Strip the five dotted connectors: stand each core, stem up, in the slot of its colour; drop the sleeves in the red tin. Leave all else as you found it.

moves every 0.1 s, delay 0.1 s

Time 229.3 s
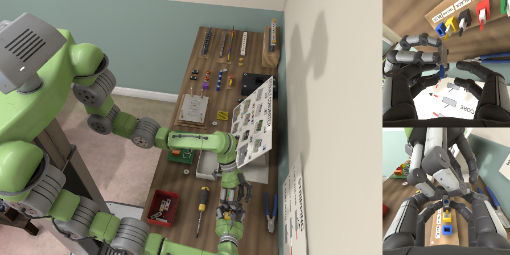C552 R540761360517535592598500482010t518487645i518513646m482513646r482487645e455726320 L548756359523578442571528565034t518524631i518475632m482477631r482524630e460720418

L497489496522534503500t500496500i500506499
L490493499516536496500t500497500i500506499r500495500
Rt500523488i499467480m499466480r499532482 L483496503508538490500t500499500i500506500r500495500
L481500506502538487500t500498500r500495500
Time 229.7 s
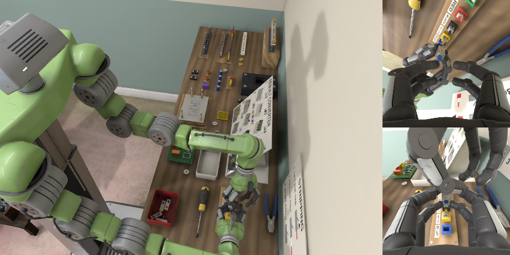C552 R541761360517536592598500482010t518487645i518513646m482513646r482487645e455726320 L546753358495592462594517528022t518519631i518481631m482476631r482519630e477704409

L483501505499534487500t500497500i500500499r500495500
L490502503499521492500t500497500i500499500r500495500
Lt500497500i500498500r500495500
Lt500497500r500495500
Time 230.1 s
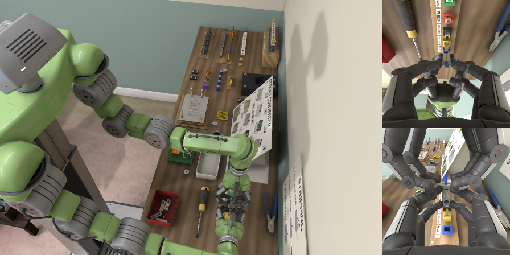C552 R540761360517536592598500482010t519487645i518513646m482513646r482486645e455726320 L540754360494594466598500483016t518516631i518484630m482476631r482513630e473709409

Lt500497500i500499500r500495500
Lt500497500r500495500
Lt500497500r500495500
Lt500497500
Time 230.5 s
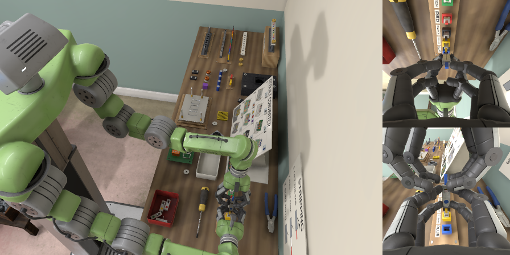C552 R540761360517536592598500482010t519487645i518513646m482513646r482486645e455726320 L540754360494594466598500482014t518513631i518483631m482476631r482508631e473708409

Lt500497500
Lt500497500
Lt500499498i500506497m500506497r500495497
Lt500494494i500514492m500515493r500488491
